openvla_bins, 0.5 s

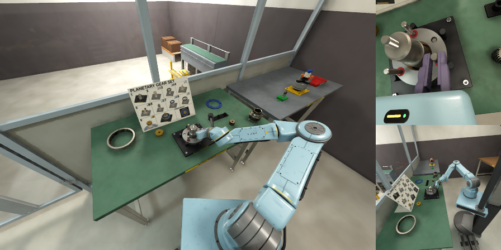R 97 27 769, -34 -15 93, 91 -30 28, 10. Base. Head 2 46. Camera 671, 0 -70 -72

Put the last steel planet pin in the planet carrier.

128 135 135 128 128 128 0 128 128 128 128 128
